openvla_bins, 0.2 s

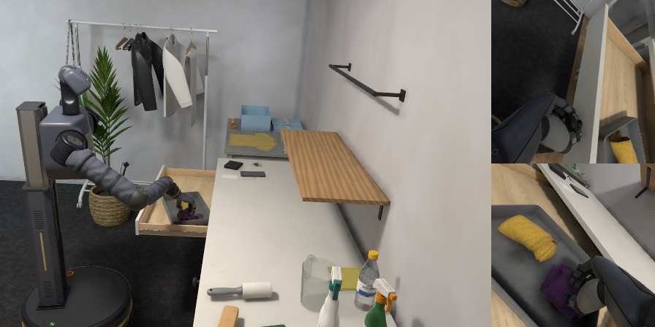R -308 253 2120, -3 93 37, 84 -18 51, 16, tips 15 31 124, 21 62 126, 4 62 125, -12 63 122, -28 65 109. L -546 176 2329, 92 39 -5, 11 -39 -92, 17, tips 15 -32 123, 21 -62 124, 3 -64 124, -13 -62 122, -27 -63 110. Base. Camera 1042, 6 -93 -35

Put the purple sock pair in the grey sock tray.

132 128 130 126 127 130 45 128 128 128 129 129 128 128 128 128 128 128 128 128 128 128 128 128 128 128 128 128 4 128 128 128 128 128 128 128 128 128 128 128 128 128 128 128 128 128 128
